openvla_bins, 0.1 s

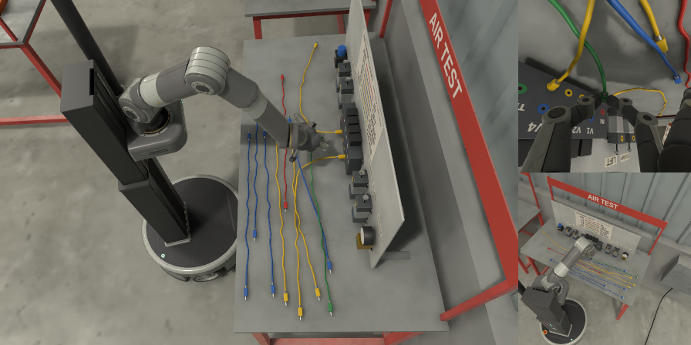R 235 -131 1523, 50 -3 86, -72 -58 39, 6, tips 0 -17 176, 30 127 155, 0 13 178, -30 128 154. Base. Camera 1368, -8 -49 -87

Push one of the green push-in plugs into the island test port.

129 127 126 129 134 140 0 128 128 128 128 128 128 128 128 128 128 128 128 128 128 128
